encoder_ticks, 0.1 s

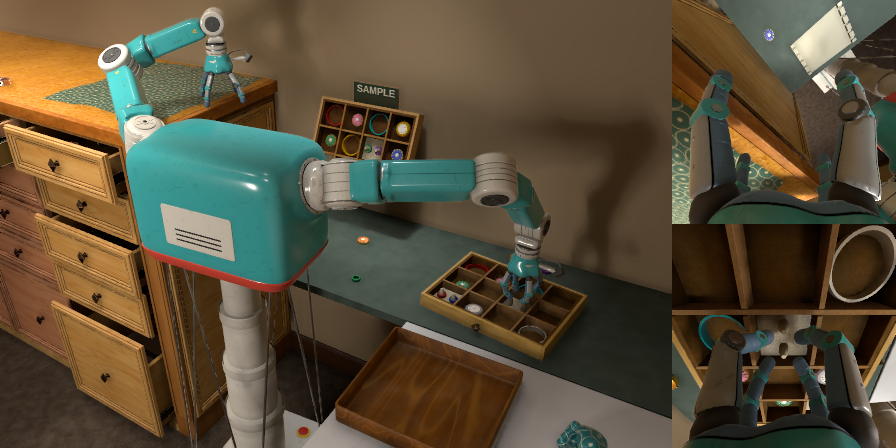R joints 62 91 -108 79 115 -46 -132, 342 -640 63, 0 1 -100, -52 85 1, 35, tips 0 -24 123, 24 0 123, 0 24 123, -24 0 124. L joints 98 75 -60 106 -63 109 -31, 386 288 462, 0 0 -100, 0 -100 0, 126, tips 0 73 123, 73 0 123, 0 -73 123, -73 0 123. Torso joints 537. Base. Camera -1008 -799 1021, 77 40 -50, 45 -89 -2
2754,3079,825,2944,3359,1529,541,35,0,-24,123,24,0,123,0,24,123,-24,0,124,3162,2905,1369,3255,1330,3291,1694,126,0,73,123,73,0,123,0,-73,123,-73,0,123,537,0,0,2048

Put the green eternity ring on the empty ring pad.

2753,3078,826,2943,3360,1528,540,35,0,-24,123,24,0,123,0,24,124,-24,0,123,3162,2905,1368,3255,1330,3291,1694,126,0,73,123,73,0,123,0,-73,123,-73,0,123,537,0,0,2048
